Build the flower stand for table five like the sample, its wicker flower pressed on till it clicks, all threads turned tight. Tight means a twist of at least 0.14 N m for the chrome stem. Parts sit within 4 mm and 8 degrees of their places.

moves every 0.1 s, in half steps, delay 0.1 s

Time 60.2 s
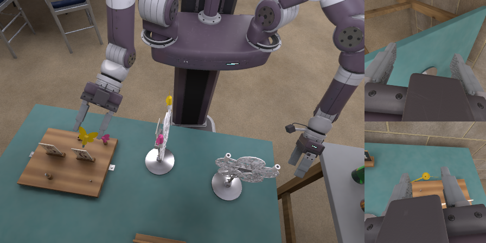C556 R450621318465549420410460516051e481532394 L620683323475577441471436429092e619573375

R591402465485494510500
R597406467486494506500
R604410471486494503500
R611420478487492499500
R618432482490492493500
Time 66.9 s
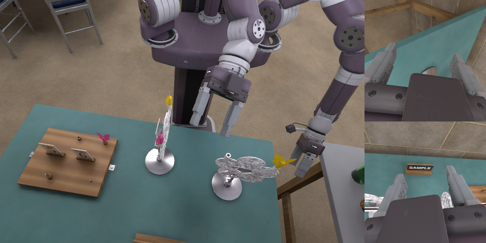C556 R520597310470551420408461510068e507518395 L620682323475576441471436429092e619573375

R364476510485502516500
R362488510488506516500
R363510511495508514500
R370536512502508513500
R380560516507506510500
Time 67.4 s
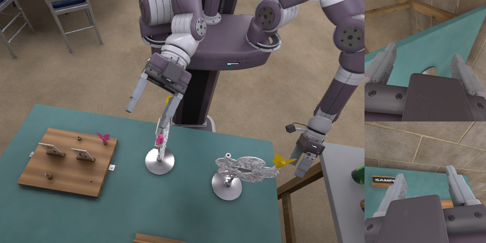C556 R482594313462538415415450516068e492517401 L620682323475576440471436429092e619573375

R393582520513504507500
R406598527520502502500
R419606534523502496500
R429612543522500491500
R436614550522500485500
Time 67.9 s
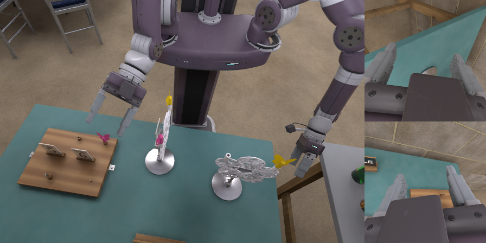C556 R458618318460549422416446509068e483526387 L620682323475577441471436429092e619573375

R441614560522500480500
R448612567520502475500
R454608575518506473500
R459604582516508468500
R463600586513510466500
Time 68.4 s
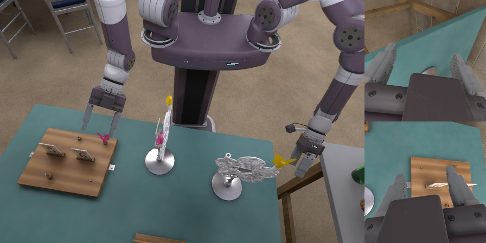C556 R445644332470567432408461502068e467537381 L620682323475577441471436429092e619573375

R467596590510514463500
R474588589506516464500
R480576580503516467500
R486560558501512476500
R491540533500508486500
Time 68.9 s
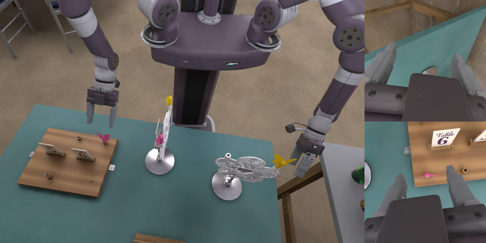C556 R437669354487579440401492511068e441555387 L620682323475577440471436429092e619573375

R496522513500502492500
R499512501
Re468510487
R500502500
Re476504491
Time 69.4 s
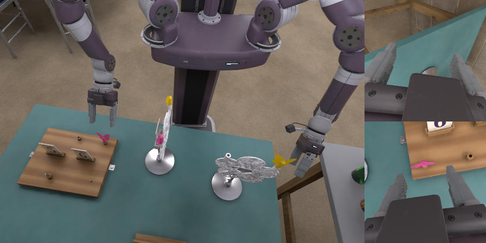C556 R436676358491579440401500514068e434561390 L620682323476577441471436429092e619573375

R500498500
Re484502493
hold
hold
hold
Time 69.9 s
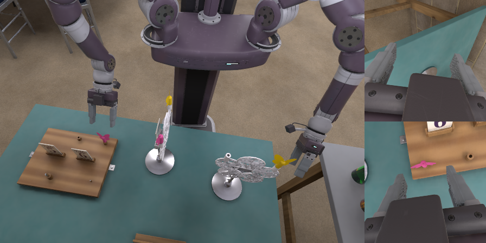C556 R436676358491579440401499514068e432562389 L620682323476577440471436429092e619573375

hold
hold
R501500501
hold
R501498501
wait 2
R501512490497498500500
R504526479
R502536472497498500500
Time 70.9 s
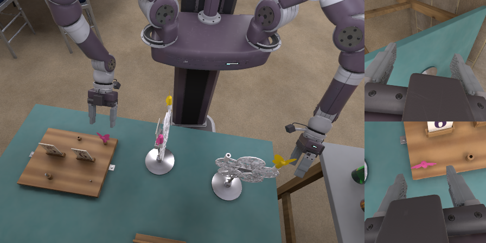C556 R436678357492579439401500513068e432565387 L620682323476577440471436429092e619573375

R498536470
R498528476
R500518486
hold
R500500500
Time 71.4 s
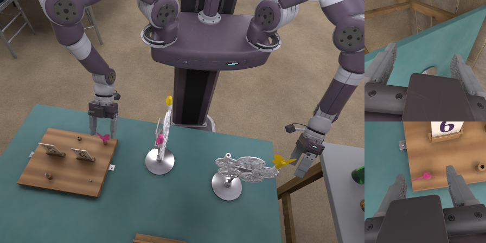C556 R436685350492578438401500512068e432572381 L620682323476577441471436429092e619573375

hold
R500498503500500500480
hold
hold
hold
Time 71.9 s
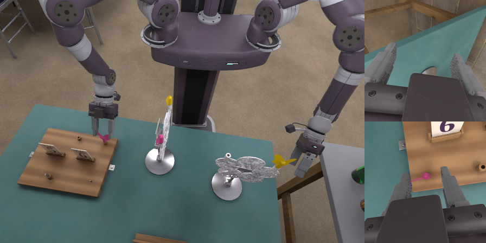C556 R436685350492578438401500512051e432572381 L620682323476577441471436429092e619573375

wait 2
R500484500
R501468501
R504450501501502496500
R511434500501502490500
R529412489504502484500
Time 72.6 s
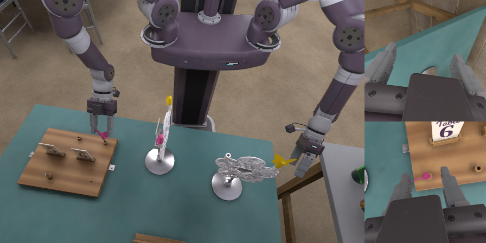C556 R436678350493579439401501513051e434565382 L620682323476577441471436429092e619573375

R546394480508500480500
R559386476512496481500
R563386474511494486500
R563386474508494494500
R560384474506494500500
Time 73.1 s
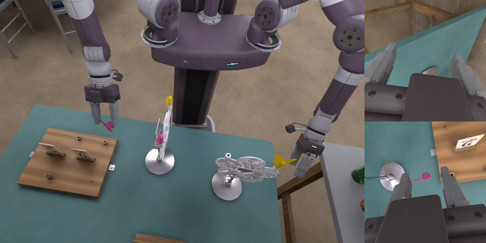C556 R451647344505584446402513512051e456530384 L620682323476577441471436429092e619573375

R559384473500494506500
R557384471496496510500e610426579
R559384470490496513500e603444594
R560384468486496515500
R564384467481498512500
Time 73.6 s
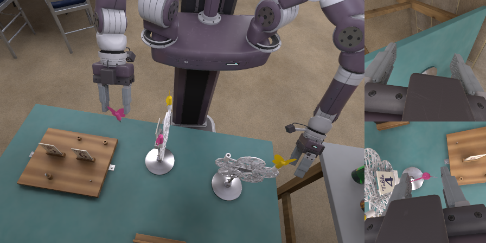C556 R466617336497582443400503509051e483512405 L620682323475577440471436429092e619573375

R570388464479498508500
R579398462479496502500
R591410459481494496500
R605430459488492492500
R616452458498490490500
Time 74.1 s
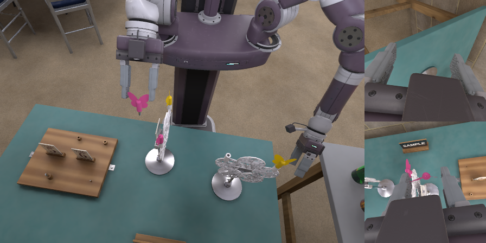C556 R488592326498572431400502506051e488509422 L620682323476577440471436429092e619573375

R625480458507492490500
R630504461512494490500
R628524464514500494500
R624538468515504495500
R619550469514508500500
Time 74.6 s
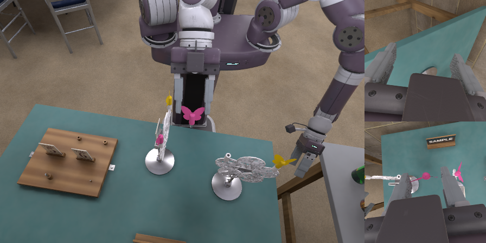C556 R517593317502578437400507505051e491509409 L620682323476577441471436429092e619573375

R609558471511512502500
R590562475506514505500
R567560481502514507500
R539546490500512506500
R516532498500508503500
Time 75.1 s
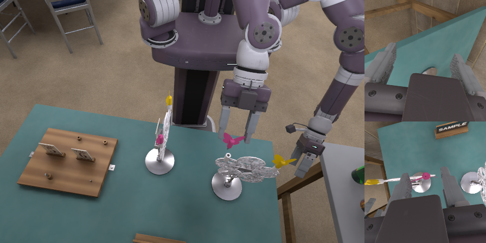C556 R542609310491582444402501518051e513519386 L620683323475577441471436429092e619573376

R503516503
R499506501500502500500
R499500501
hold
hold
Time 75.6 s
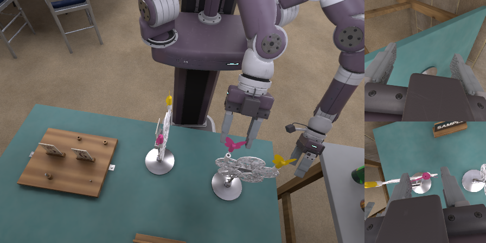C556 R542611310489582444402500520051e514520385 L620682323475577441471436429092e619573376

R499504499499498499500
R497510497
R496514499499498499500
R496514499
R496514502
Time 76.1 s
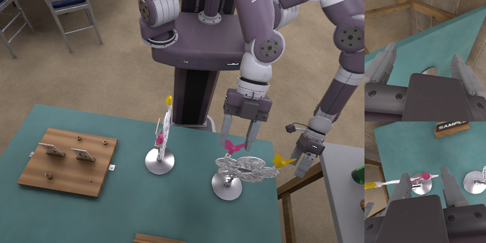C556 R542614309490582444402501519051e515521383 L620682323475577441471436429092e619573376

R497514503
R499514504
R499512504
hold
hold
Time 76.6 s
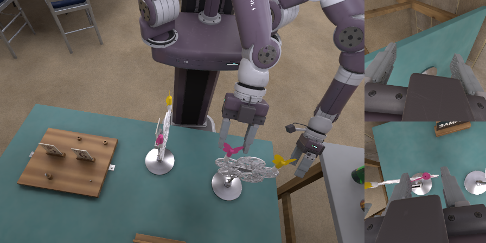C556 R542617309490582443402501519051e516523382 L620682323475577441471436429092e619573376

hold
hold
hold
R496500502
hold
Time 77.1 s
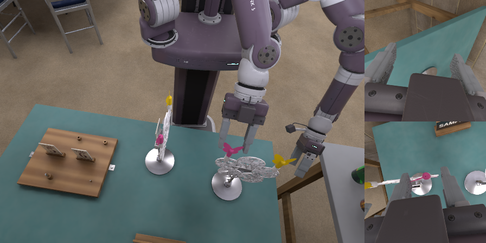C556 R542617309490582443402501519051e516523382 L620682323475577441471436429092e619573376

R496500502
hold
hold
R496500502500500500517
hold
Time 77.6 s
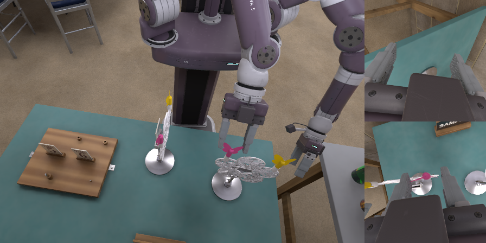C556 R542617309491582444402502519063e516523382 L620682323475577440471436429092e619573375

hold
hold
R499494504
R500484511
R501474520
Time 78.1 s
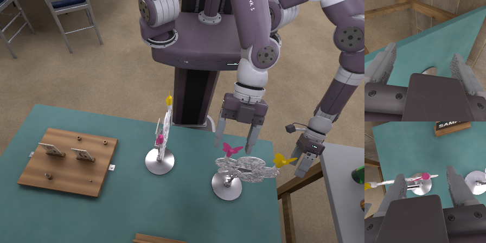C556 R542616310490582444402501519068e516522383 L620682323475577441471436429092e619573376

R499464527500498500500
R498462528
R492468523503496500500
R474472519506496503500
R438466522510494504500
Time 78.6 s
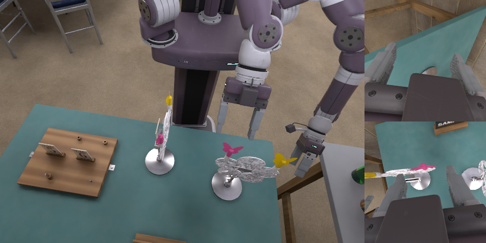C556 R540608316491583445401501516068e511517390 L620682323475577440471436429092e619573376

R406462527516494504503
R382464529518498501500
R371472529518500501500
R368480530518502498500
R366490528518504498500
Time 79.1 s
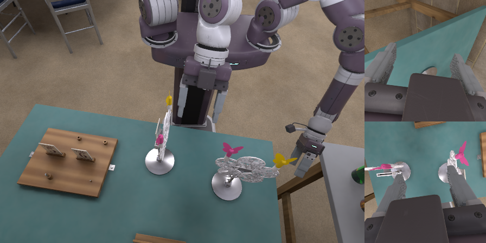C556 R511600323493590457401498513071e494510401 L620682323475576440471436429092e619573375

R365500530517508494500
R367510531515510492500
R369522531515512490500
R371536529514512488500
R375550528511510486500
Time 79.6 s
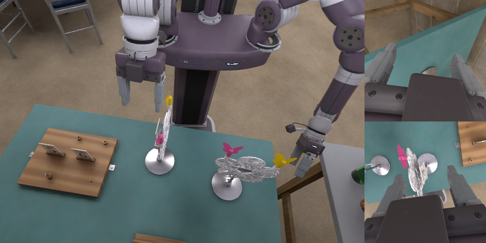C556 R478604330498595470402505521071e486510403 L620682323475576440471436429092e619573375

R382562526509510484500
R388572523507510481500
R392578519504508481500
R394584519497506483500
R396586517491504486500
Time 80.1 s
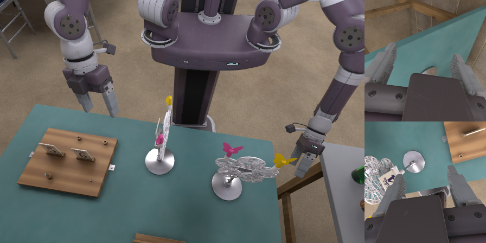C556 R452621334512596475406519527071e473515391 L620682323475577441471436429092e619573375

R397588516486504489500
R396588515481502496500
R396588515479502502500
R396586515478502509500
R393586515476500516500
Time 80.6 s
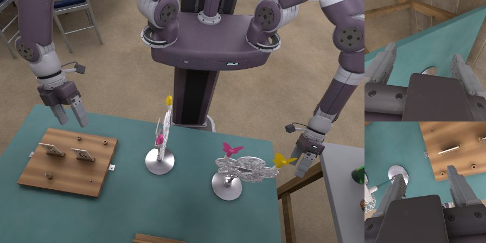C556 R422646338517590459407529524071e442535383 L620682323475577440471436429092e619573376

R390584515475498523500
R389584516478498529500
R396582515481496535500
R413574508485496533500e456582511
R434560503490496529500e466566504
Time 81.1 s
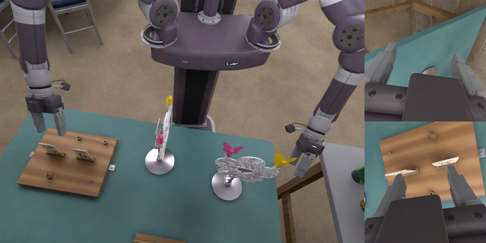C556 R398665340501583444402512516071e428554387 L619682323476577441471436429092e619573375

R462542497495496520500
R483524495498496514500
R496510496
hold
R501500501500500500500
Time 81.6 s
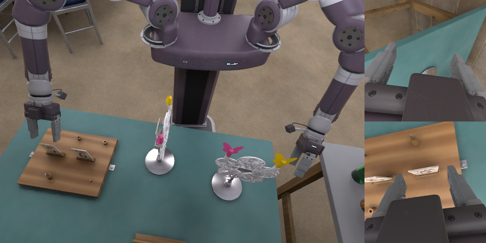C556 R390673339493581441401500513071e423565387 L620682323476577441471436429092e619573375

hold
hold
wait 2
R503496503
R506496503
hold
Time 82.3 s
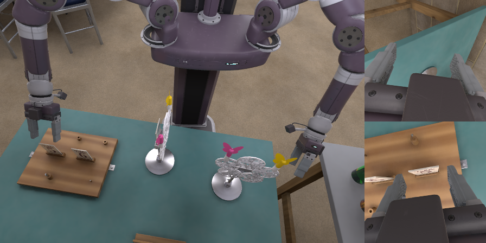C556 R391673339493581441401500512071e423565387 L620682323476577441471436429092e619573375

hold
hold
R500512497
R501526490499502501500
R499534483
R498534479
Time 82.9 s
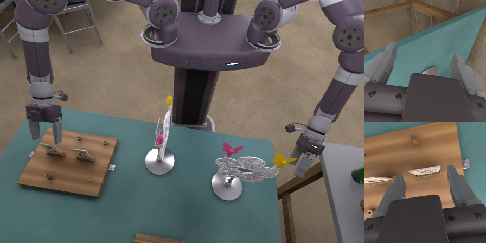C556 R391677338492580441401500513071e423570385 L620682323476577440471436429092e619573375

R499526483
R500516489
hold
hold
hold
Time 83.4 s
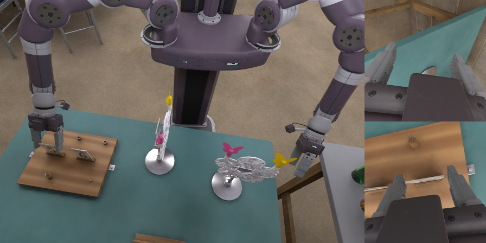C556 R390683334492580441401500513071e423574383 L620682323476577440471436429092e619573375

R501498501500500500481
hold
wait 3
R500498503500500500496
hold
hold
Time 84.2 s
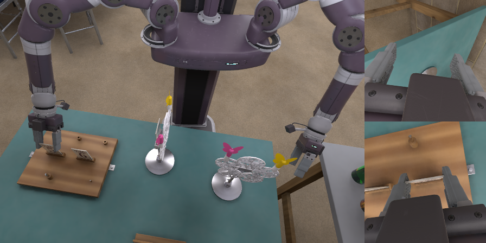C556 R390683334492580441401500513055e423574383 L620682323476577441471436429092e619573375

hold
R501484501
R501468501
R503456503
R510452507501502496500
R527440515505506486500
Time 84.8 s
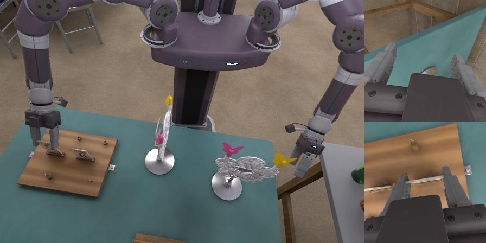C556 R391676334492580441401500514055e424569383 L620682323476577441471436429092e619573375

R549428521508510477500
R573416525512510470500
R588408523513510468500
R594404520516508471500
R597402514518506475500
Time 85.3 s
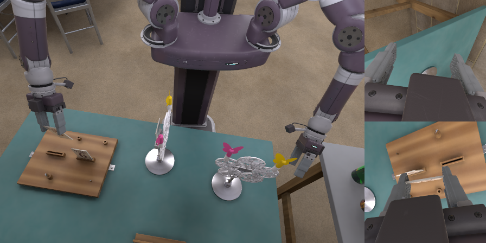C556 R409653340505587450405520525055e435543386 L620682323476577441471436429092e619573375

R595402507516504483500
R592404501517502488500
R590404497515500495500
R590404494513500501500
R590404492509498505500
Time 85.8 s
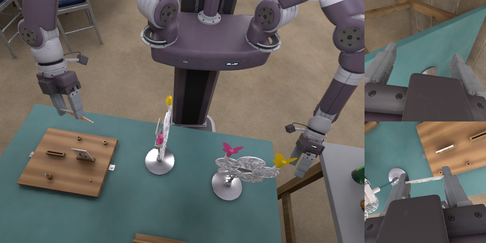C556 R432629339509592462407522531055e458521390 L620682323476577441471436429092e619573375

R590404489506496508500
R590406489503496511500
R593410489500494514500
R597414487495492514500
R602418488489490514500
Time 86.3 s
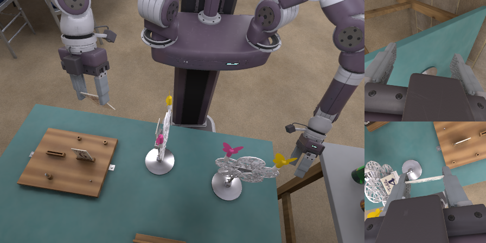C556 R456605336499593463404510528055e483510406 L620682323476577441471436429092e619573375

R607426491486488512500
R613434494486486509500
R620446498486484506500
R625458502486480503500
R630472505489478500500
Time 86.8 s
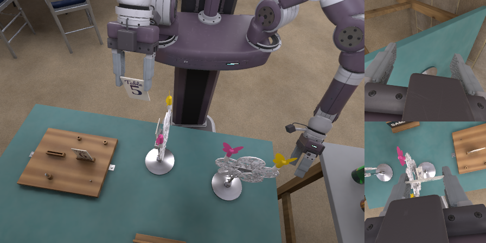C556 R486589334496587451401503515055e488509425 L620682323475577440471436429092e619573375

R633488507493478499500
R633506507496478499500
R630520505499480499500
R627536499500484500500
R624550493501490501500
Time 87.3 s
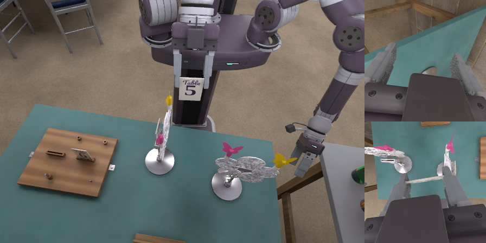C556 R517590335502585448400502499055e486509421 L620682323476577440471436429092e619573375

R617562484501496501500
R607570474499500501500
R595576463496506499500
R585582454493512496500
R572586441490518493500
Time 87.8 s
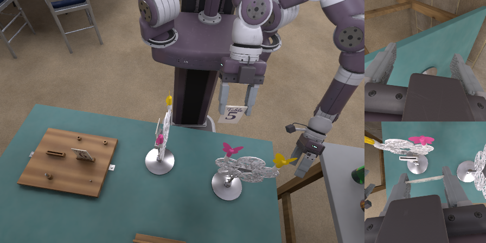C556 R547610326499585447400501502055e510516395 L620682323476577440471436429092e619573375

R560586433487522490500e587566422
R543582436487522488500e572566433
R529572445490518488500e552562445
R513554463493512490500e534548461
R504536481494508495500
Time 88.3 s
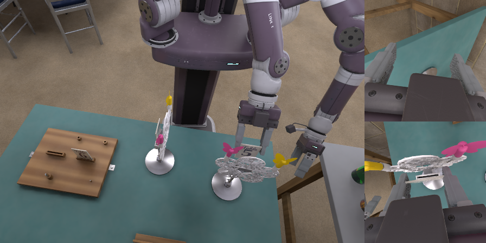C556 R558630311496581441402509519055e527532379 L620683323475577441471436429092e619573376

R500518494
R500504500499502499500 L499498501
hold
hold
hold
hold
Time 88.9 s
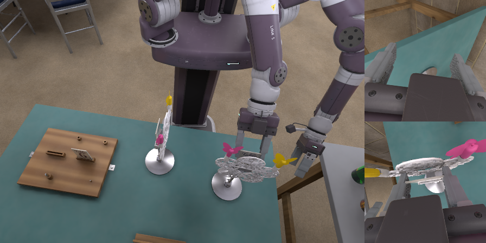C556 R558633310496580440403511521055e528534377 L620683323475577441471436429092e619573375

R496500502
R493500502
hold
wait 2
R500500503
R502504504
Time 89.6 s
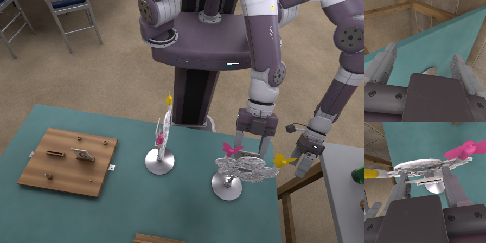C556 R557633310496580440403511521055e528534377 L620682323475577441471436429092e619573375

R500508503
R497510503
R497510503
R497508503
R494508503
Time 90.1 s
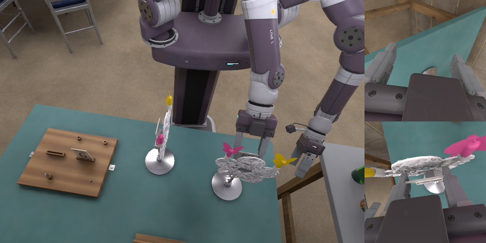C556 R558635311496580440403511521055e529535377 L620682323475577441471436429092e619573375

R496508502500500503500
R500506500502500507500
R504506501503500511500
R504506501503500511500
R504506501500500508500
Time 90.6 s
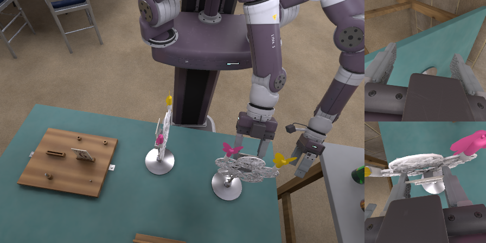C556 R558637310493580441402506521055e531537376 L620682323475577440471436429092e619573375

R501508501500498506500
R500508503
R499508501500500503500
R499504501
hold
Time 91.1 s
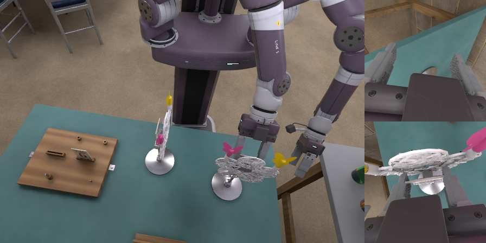C556 R559640310488580441402500520055e534540375 L620682323475577440471436429092e619573375

hold
R497498503500500500517
hold
hold
hold
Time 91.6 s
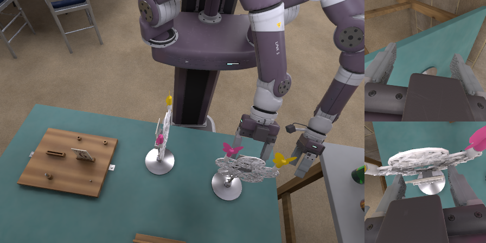C556 R559640310488580442402500520072e534540375 L620682323475577440471436429092e619573375

R497496503
R500488508
R501480517
R502470524
R502462530500500500510
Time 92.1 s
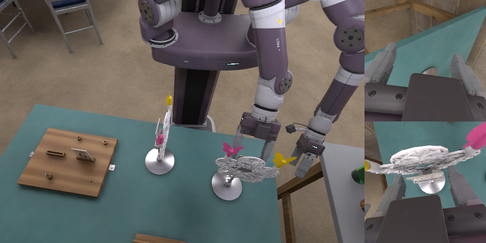C556 R560638312488580441402500520072e533537377 L620683323475577441471436429092e619573375

R504450542
R504444554500500500522
R505444559
R503450558
R501462548
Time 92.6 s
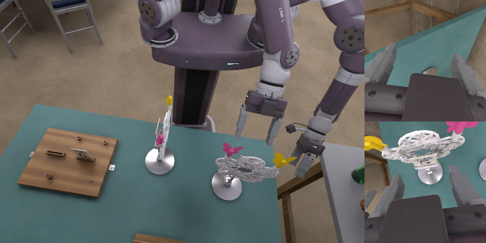C556 R561626323489580441402501520092e530529386 L620682323475577441471436429092e619573375

R500474533
R498486517
hold
hold
R499500501
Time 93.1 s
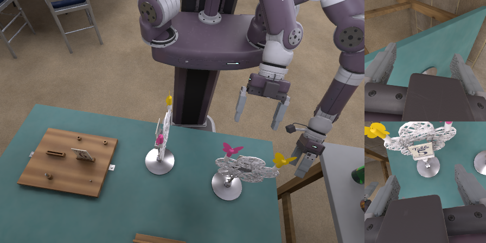C556 R562620330488580441402501520094e527525391 L620683323475577441471436429092e619573375

hold
hold
hold
hold
hold
